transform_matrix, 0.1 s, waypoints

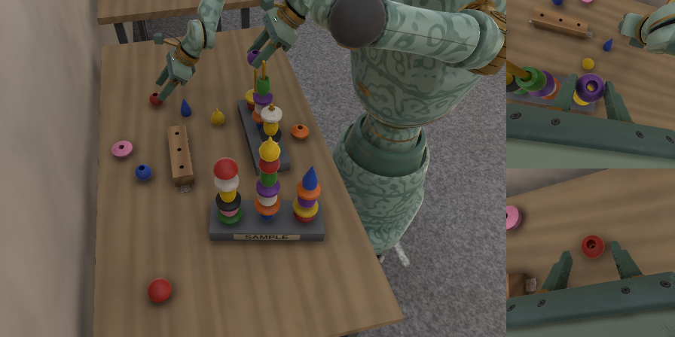R 695 -234 56, 64 -9 -76, -14 -99 0, 59. L 461 -78 211, 63 -10 -77, -15 -99 0, 41. Base. Camera 768 720 826, -22 -58 -78, -93 36 0
right matrix: 0.757 -0.139 0.639 0.695 -0.108 -0.990 -0.088 -0.234 0.645 -0.003 -0.764 0.056; gripper: 0.059
left matrix: 0.760 -0.152 0.633 0.461 -0.116 -0.988 -0.098 -0.078 0.640 0.001 -0.768 0.211; gripper: 0.041
base: 0.000 0.000 0.000

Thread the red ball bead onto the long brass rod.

right matrix: 0.757 -0.136 0.639 0.712 -0.108 -0.991 -0.084 -0.238 0.644 -0.005 -0.765 0.032
left matrix: 0.760 -0.152 0.632 0.460 -0.116 -0.988 -0.098 -0.077 0.640 0.001 -0.769 0.190; gripper: 0.039
